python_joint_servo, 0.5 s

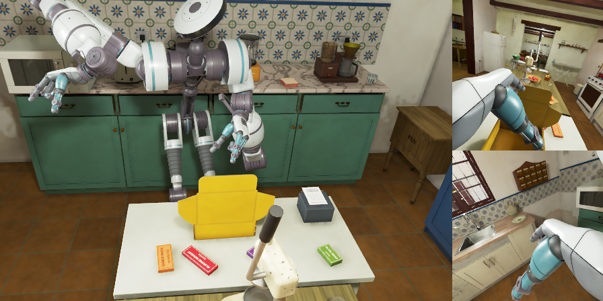R joints 44 130 -13 138 -102 106 12, 413 -610 470, 46 -59 -66, -78 -62 0, 84, tips 21 -14 152, 22 127 153, 8 55 93. L joints 49 8 -19 141 12 -91 61, 623 -5 307, 35 -65 -67, -93 -28 -23, 85, tips 21 14 152, 22 -129 153, 8 -54 93. Torso joints 434. Base. Camera 1706 -340 1034, -81 26 -53, 28 96 4
right.servo_j([0.773, 2.270, -0.233, 2.410, -1.778, 1.846, 0.217])
right.gripper.move(0.084)
right.move_thumb(0.021, -0.014, 0.152)
right.move_index(0.022, 0.127, 0.153)
right.move_middle(0.008, 0.055, 0.093)
left.servo_j([0.859, 0.142, -0.338, 2.463, 0.212, -1.588, 1.064])
left.gripper.move(0.085)
left.move_thumb(0.021, 0.014, 0.152)
left.move_index(0.022, -0.129, 0.153)
left.move_middle(0.008, -0.054, 0.093)
torso.move(0.434)
base.move(0.000, 0.000, 0.000)

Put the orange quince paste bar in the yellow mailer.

right.servo_j([0.780, 2.211, -0.270, 2.393, -1.650, 1.697, 0.237])
right.gripper.move(0.058)
right.move_thumb(0.022, 0.002, 0.154)
right.move_index(0.021, 0.107, 0.155)
left.servo_j([0.856, 0.142, -0.339, 2.462, 0.210, -1.586, 1.064])
left.move_thumb(0.021, 0.013, 0.152)
torso.move(0.435)
